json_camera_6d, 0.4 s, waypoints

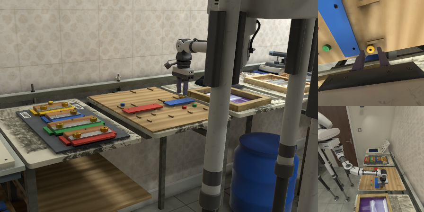R 112 -70 1729, -3 95 30, -59 -26 76, 36. Base. Camera 478, 3 -96 -29
{"arm": {"position": [0.112, -0.070, 1.729], "rotation": [-0.805, 0.152, -0.574, -0.592, -0.260, 0.762], "gripper": 0.036}, "base": [0.000, 0.000, 0.000]}

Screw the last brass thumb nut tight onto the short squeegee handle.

{"arm": {"position": [0.112, -0.052, 1.734], "rotation": [-0.805, 0.152, -0.573, -0.592, -0.262, 0.762], "gripper": 0.036}, "base": [0.000, 0.000, 0.000]}
